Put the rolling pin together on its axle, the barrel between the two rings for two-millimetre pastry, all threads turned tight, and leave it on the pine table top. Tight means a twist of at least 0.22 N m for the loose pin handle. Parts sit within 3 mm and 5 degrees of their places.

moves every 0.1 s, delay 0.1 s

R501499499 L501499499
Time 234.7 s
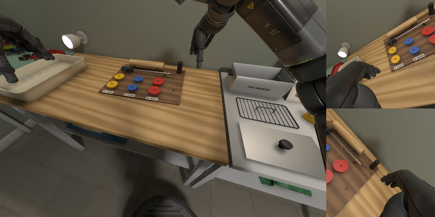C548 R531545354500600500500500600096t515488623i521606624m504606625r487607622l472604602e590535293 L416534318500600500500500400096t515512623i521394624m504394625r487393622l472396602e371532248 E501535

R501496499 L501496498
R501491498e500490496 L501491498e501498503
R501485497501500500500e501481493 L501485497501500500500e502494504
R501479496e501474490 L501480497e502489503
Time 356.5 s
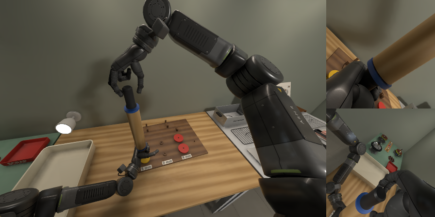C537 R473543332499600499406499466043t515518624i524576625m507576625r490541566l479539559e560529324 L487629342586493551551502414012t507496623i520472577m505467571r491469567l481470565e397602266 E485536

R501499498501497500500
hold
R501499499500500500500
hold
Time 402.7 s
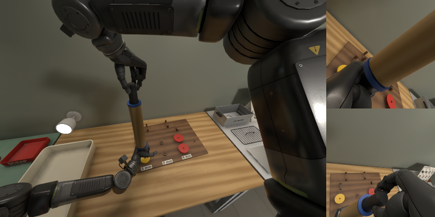C536 R473543339499600496550504586022t514528624i526566625m506566625r491541557l479540552e541498303 L487632342586508550551485415005t488485619i520464571m506465570r491469566l480470563e395597268 E485536

R500499498499534499500
hold
R502498498500503500500t506534486i496479493m500483493r500502499l500501499
R503498498500500500500t505527491i497483495m500486495
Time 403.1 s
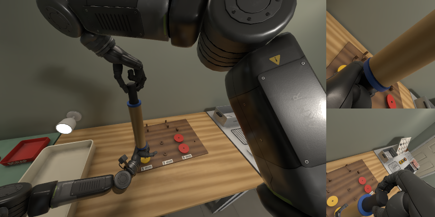C537 R473543339499600496579504561023t514528624i524566625m506566625r490542556l478541551e528501301 L487632342586508550551485415005t488485619i520464571m506465570r491469566l480470563e395597268 E485536

Rt505526491m500487495
hold
Rt504521493i498487496m500490496
R501499499500499500500t501508498i499496499m500497499
R501499499500495500500t500499500i500501500m500501500
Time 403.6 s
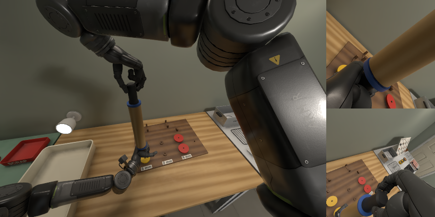C537 R473543339499600496579503561024t515527624i524566626m506566625r490543556l478542550e528501301 L487632342586508550551485415005t488485619i520464571m506465570r491469566l480470563e395597268 E485536

R502499499500478501500t500499500i500502500m500502500
R502499498500459502500t500499500i500502500m500502500
R503499498500447503500t500498500i500502500m500502500e551495510
R503498497500444503500t500494500i500505500m500505500r500499501l500499501
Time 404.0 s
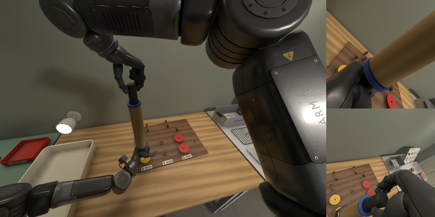C537 R473544339500600495560504580028t515525624i524568626m506568625r490543556l478542550e535500303 L487632342586508550551485415005t488485619i520464571m506465570r491469566l480470563e395597268 E485536

R502498498500444503500t500491500i500508500m500509500r500499502l501497503
R501499498500444503500t500494500i499506500m500507500r500498506l500499504e550518519
R502500498500445503500m500503500r500499504l501498504
R502499498500445503500r500499506l501499505
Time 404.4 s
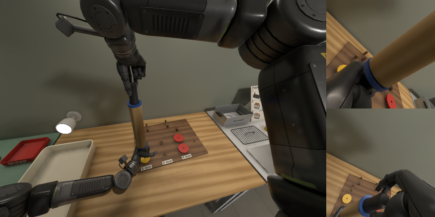C536 R472543338500600495488505599043t515517624i524575626m506576625r490542558l478540553e554503309 L487632342586508551551486415005t488485619i520464571m506465570r491469566l480470563e395597268 E485536

R502499498500445503500t500501500r500499505e532534520
R502499499500445503500l500500503
R502499499500445503500
R502499499500444503500r500500501l500500501
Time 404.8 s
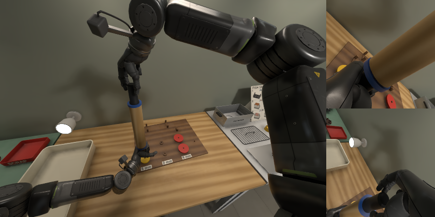C537 R473543338500600495424504565043t515518624i523576626m506576625r490540565l479539558e567515316 L487632342586508551551486415005t488485619i520464571m506465570r491469566l480470563e395597268 E485536

R501499499500445503500e488532517
R501500499501444503500
R501500498501444503500l500500501
R501500498501447503500
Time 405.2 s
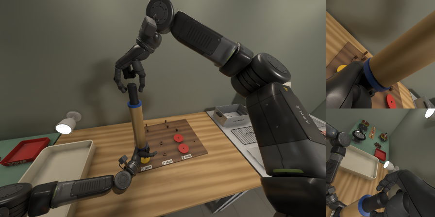C537 R474543338500600495400500495043t515518624i523576626m506576625r490540566l479539559e564529323 L487632342586508551551486415005t488485619i520464571m506465570r491469566l480470563e395597267 E485536

R500499498500465502500e469506503
hold
hold
hold
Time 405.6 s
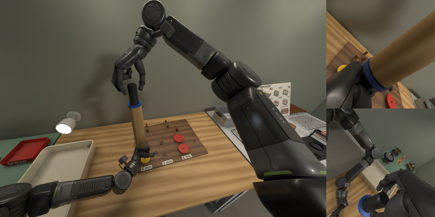C537 R474543338500600495415497448043t515518624i523576626m506576625r490540566l478539560e553532325 L487632342586508551551486415005t488485619i520464571m506465570r491469566l480470563e395597267 E485536

hold
hold
R499499501500508499500t500503500i500496499m500497500
R498499501500517499500t500508500i500490499m500492500
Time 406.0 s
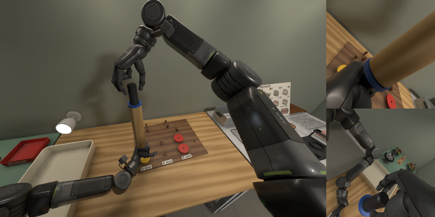C537 R474543338500600495415497448043t515518624i523576626m506576625r490540566l478539560e553532325 L487632342586508551551486415005t488485619i520464571m506465570r491469566l480470563e395597268 E485536

R499499500500532498500t500512500i500487500m500488500
R501499499500544498500t500511500i500489500m500488500e534486493
R502498498500552498500t500505500i500497500m500491500
R502499498500554498500t503514496i499494498m500496497r500500499l501500499
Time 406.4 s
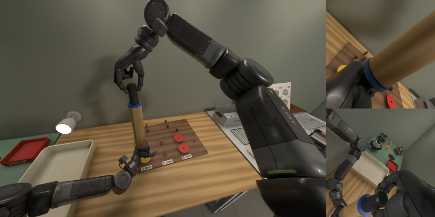C537 R473544338501600495401500483026t514525625i524566626m506566626r490540566l478539560e561530324 L487632342586508550551486415005t488485619i520464571m506465570r491469566l480470563e395597267 E485536

R500499498500554498500t505529489i498488495m500490494r500500497l501500497e516469483
R499499499500553498500t505529489
R499499498500553498500t505529489i497483494m500485494r500500497l501500497
R499499498500554497500t506530489i497481494m499484494r500500497l501501497e482463480
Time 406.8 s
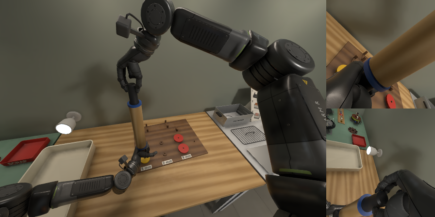C537 R473544339500600495415503553024t514528624i524567625m506566625r490540563l479539557e568518318 L487632342586508550551486415005t488485619i520464571m506465570r491469566l480470563e394597268 E485536

R500499498500554497500
R500498499500554497500t507534486i497480493m499483492r500500497l500500498
R500499499500554498500t508538483i496479492m500481491r500500497l500500498e458474480
R500499499500554498500t510539482i496478492l500500498
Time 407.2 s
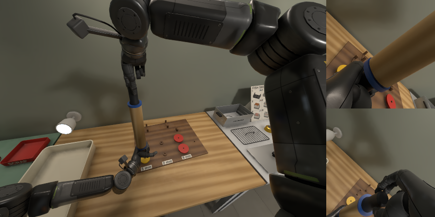C536 R473544339500600494471505596023t512528624i525565625m505565625r490540560l479540554e559505311 L487632342586508550551486415005t488485619i520464571m506465570r491469566l480470563e395597268 E485536

R500498498500554498500r500501498l500501498
R501499499500500500500t514539482m499480491e500500500
hold
Rt516540481r499501499l500501499
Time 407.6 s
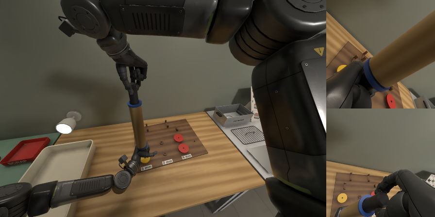C536 R473544339499600495523505597022t508528624i524564625m507565625r491541558l479540552e547500305 L487632342586508550551486415005t488485619i520464571m506465570r491469566l480470563e396597268 E485536

hold
hold
R498499497500501500500t511540481i496477491r500501499l500501499
R499499498500508500500
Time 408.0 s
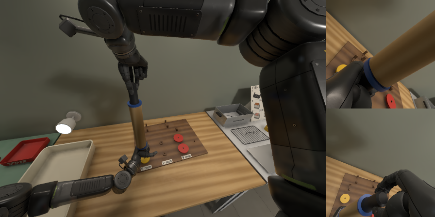C537 R473544339499600495507506600023t513528624i524566626m507565625r490542557l478541551e551500306 L487632342586508550551486415005t488485619i520464571m506465570r491469566l480470563e394597268 E485536

R501499498500515499500
R502499498500519499500 L501498499
R502499498500520499500
R502499498500521499500t515540481r500501500
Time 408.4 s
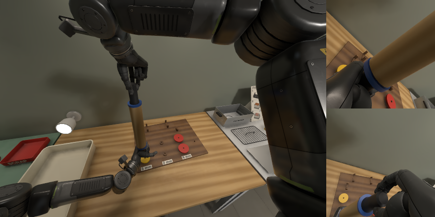C537 R473544339499600495522505597022t511528624i525565626m507566625r490542556l478542550e547500305 L487632342586508550551486415005t488485619i520464571m506465570r491469565l480470563e395597268 E485536

R501499498500519499500
R501499498500513499500t518540481
hold
hold
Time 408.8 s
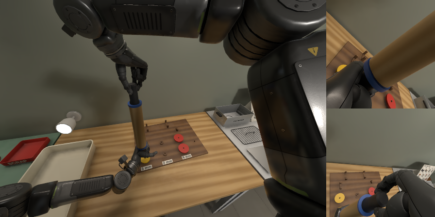C537 R474544338499600495544505590022t510528624i525565625m508566625r490543556l478542550e541499304 L487632342586508550550486415005t488485619i520464571m506465570r491469565l480470562e395597268 E485536

Rt519540480m497479490
hold
hold
Rt518540480i495476490m502484492
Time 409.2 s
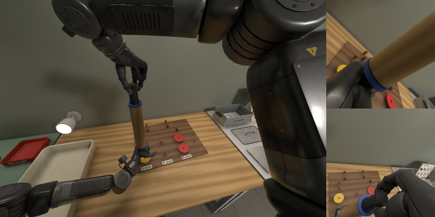C537 R474544338499600495545505589021t512528624i526565626m504563625r490543556l478542550e541499304 L487632342586508550550486415005t488485619i520464571m506465570r491469565l480470562e395597268 E485536

R502499499i494474489m503486493
hold
hold
Rt512539481 L501498499500498502500
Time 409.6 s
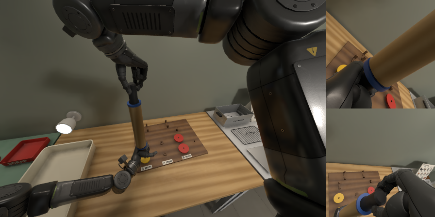C537 R474544338499600495545505589021t517529624i524568626m506561624r490543556l478542550e541499304 L487632342587508550550485415005t488485619i520464571m506465570r491469565l480470562e395597268 E485536

Rm499494498
Rt504533484i499472489m499495498 Lt499509500
R501499498500505500500t504531485m500498499 Lt500511500
R501499498500511500500
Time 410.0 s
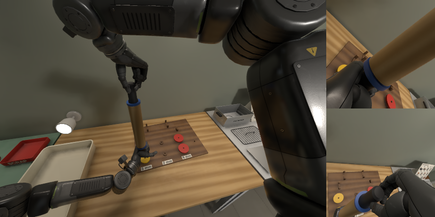C537 R474544338499600495545505589012t522533623i520570626m505550619r490543556l478542550e541499304 L487632342586507550551485415007t488486619i520464571m506465570r491469565l480470562e395597268 E485536

R501499498500516500500t504531485e484499495 Lt499503500
R501499498500518499500 Lt499498500
R501498498500519499500e481498491
R501499498500519499500
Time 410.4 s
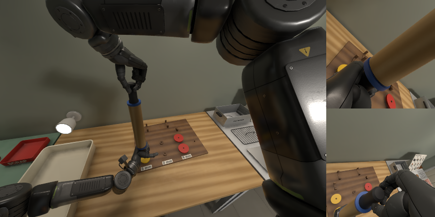C537 R474544338499600495560504580011t518533623i521570626m506548618r490543556l478542550e536499302 L487632342586508550551485415015t487494619i520464571m506465570r491469565l480470562e395597268 E485536

R501499498500516500500
Rt498517492i501487496m500498501e493505503 L502498499501500503500
R502499499t497517492i501486496
Rt493489507i503504503m501508508r500497510l501497509
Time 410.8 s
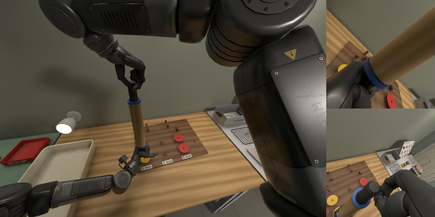C537 R474544338499600495575504566000t522549617i521557623m506547618r490543556l478542550e531499300 L487632342586508551551484416013t487492619i520464571m506464570r491469566l480470563e395597268 E485536

R502499499500500500500t494490507i501499502m501506507
Rt495492506i500497501m500503505 L501498499
R501498499t498490502i500501500m500508501r500500502l500500502
R502494498500497500500t499488500i500509500m500513500r500500501l500500501
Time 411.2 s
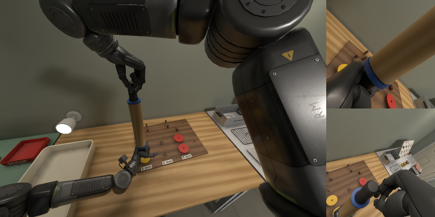C537 R474544338499600495575504566000t516541624i524556626m506552625r490540565l479539559e531500301 L487632342586508550551484415013t487492619i520464571m506464570r491469566l480470563e395597268 E485536

R503488497500493500500t500483500i500518500m500518500
R504481496502488500500t500482500i501523499m500518500e509489491
R503478496503485500500t500483500i500526497m500516500e510484486
R499480497504482500500i499519497e510486487
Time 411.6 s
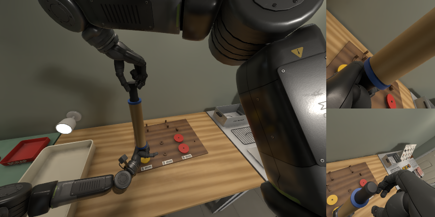C537 R475540337500600496570503572031t515525625i524572625m506570625r490540566l479539560e533498299 L487632342586508550551485415013t487492619i520464571m506464570r491469566l480470563e395597268 E485536

R495483498503480500500i499505500e510491493
R493490498502479500500i500495502
R494494498501477500500t500499500i501492502
R498498498500466501500 L500498500501501501500
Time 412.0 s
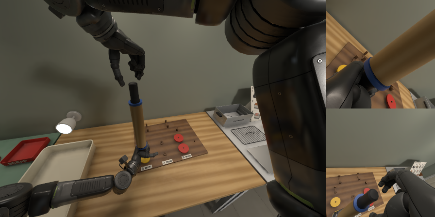C536 R473534337500600500549500587054t515514624i523586624m506580625r490540566l479539560e537494296 L487632342586508551551486415013t487492619i520464571m506464570r491469566l480470563e395597268 E485536

R501499498500452501500 L501498500502501502500
R503498498500444501500 L501498500503500502500
R503498499500441500500 L502498500503500502500
R502499499500441500500 L501497500503500501500
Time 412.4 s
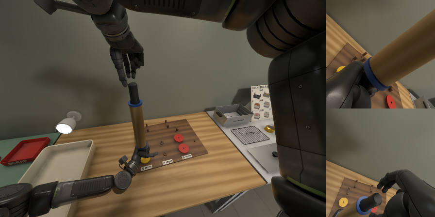C536 R472533337500600500493500600052t515513624i524581625m506580625r490540566l479539560e552496302 L487632343586507550551489415013t487492619i520464571m506464570r491469566l480470563e395598268 E485536

R501500499500441500500e533534526 L500497501503500501500
R500499499500441501500 L500497501503500502500
R500499499500442501500 L500497500503500502500
R501499499500442500500 L500498500503500502500
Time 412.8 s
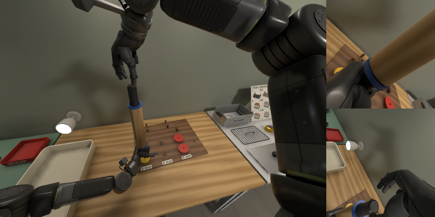C537 R472533336501600500423500564052t515513624i524581625m506580625r490540566l479539560e565509313 L487631343586505551551493414013t487492619i520464571m506464570r491469566l480470563e395599267 E485536

R501499499500445500500e485530519 L500498500502500501500
R500499499500463500500
R499499498500484501500
hold
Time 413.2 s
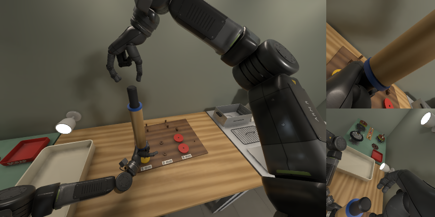C537 R472533337500600500400500501052t515513624i524581625m506580625r490540566l479539560e562521320 L487631343586504551551496414013t487492619i520464571m506464570r491469566l480470563e396600267 E485536

hold
hold
hold
hold
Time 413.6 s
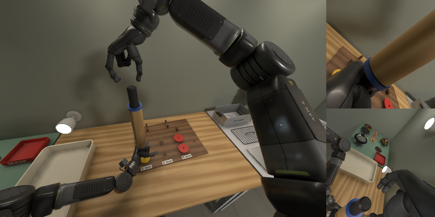C537 R472533336499600500400499498052t515513624i524581625m506580625r490540566l479539560e561521320 L487631343586504551551496414013t487492619i520464571m506464570r491469566l480470563e396600267 E485536

R500500499 L500499500
hold
hold
hold
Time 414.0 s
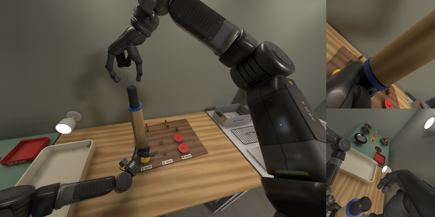C537 R472533337500600500400500498052t515513624i524581625m506580625r490540566l479539560e561521320 L487631343586504551551496414013t487492619i520464571m506464570r491469566l480470563e396600267 E485536

R505501493502500500500i500499500
R508504488503500501500t501510499i499495500m500495499r500500499l500500499
R509509487t500502500i500498500m500498500r499500500l501500500
R507514490t500506499i500496500m500497499r500500499l500500499
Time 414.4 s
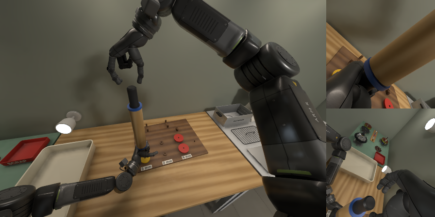C537 R474534334499600502400499498045t515518624i524578625m506578625r490540566l479539559e564522320 L487631343586504551551496414013t487492619i520464571m506464570r491469566l480470563e396600267 E485536

R504517495501500500500t501518497i499490499m500491498r500500498l500501498
R501517498t500503500i500499500m500499500r501500500l500501500
R499514499t500495501r500500501l500500501
R499510499t499488502e503503501
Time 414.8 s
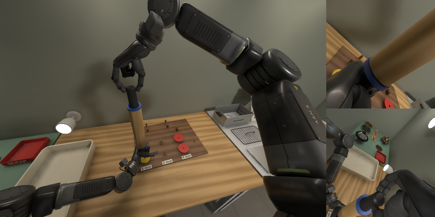C537 R475541333499600503400499498032t516526623i523573625m506573624r490540565l479540559e568525321 L487631343586504551551496414013t487492619i520464571m506464570r491469566l480470563e396600267 E485536

Rm500502501
R501501498t500498500
hold
hold
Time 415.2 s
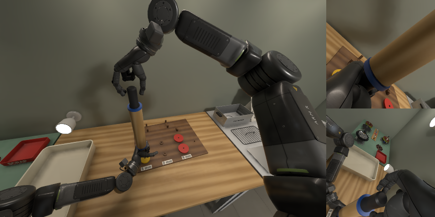C537 R475544333499600503400499498045t515517625i524577625m506577625r490540566l478539560e569526321 L487631343586504551551496414013t487492619i520464571m506465570r491469566l480470563e396600267 E485536

hold
hold
hold
R500498497
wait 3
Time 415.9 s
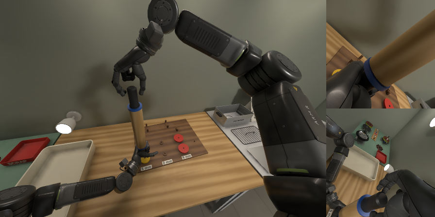C537 R475543333499600503400499498044t515517624i524577625m506577625r490540566l478539560e569526321 L487631343586504551551496414013t487492619i520464571m506465570r491469566l480470563e396600267 E485536

R501499499t500503500i500498500m500497500
R501500499500500501500t500509500i500492500m500491500
Rt500512500i500489500m500488500
Rt500512500i500489500m500488500
Rt500511500i500489500m500489500
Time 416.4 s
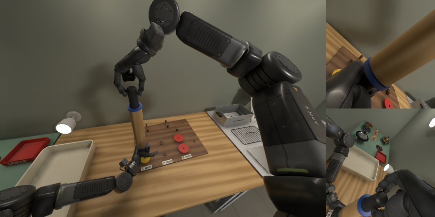C537 R475544333498600503400498498027t515526625i524568625m506567626r490540566l478539560e570526321 L487631343586504551551496414013t487492619i520464571m506465570r491469566l480470563e396600267 E485536

Rt501508497i499498499m500497498
Rt502524491i498492497m499491495r500500497l501500498
Rt504538483i497486494m499485491
Rt505539482i498482494m499482491r500500497l501500497
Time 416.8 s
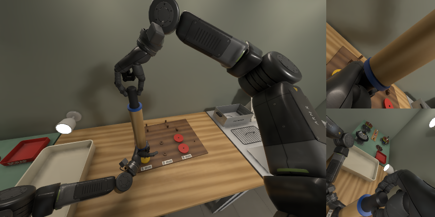C537 R475544333498600503400498498024t515527624i524567625m506566626r490540565l479539559e570526321 L487631343586504551551496414013t487492619i520464571m506465570r491469566l480470563e396600267 E485536

R501499499t505539482i498479493m499479490r500500497l501500497
Rr500500497
Rr500500497l500500498
Rt504538482i496480493m499480491r500500497l500500498
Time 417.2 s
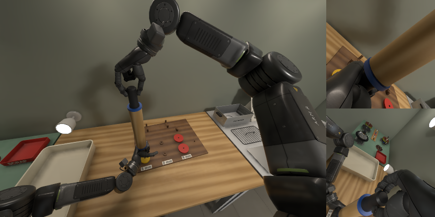C537 R475544333498600503400498498023t515528624i525567625m506566625r490540561l479539555e570527321 L487631343586504551551496414013t487492619i520464571m506464570r491469566l480470563e396600267 E485536

R500499498500502500500
R500499498500505500500r500501497l500501498
R500498498500508500500
R501498498500510500500
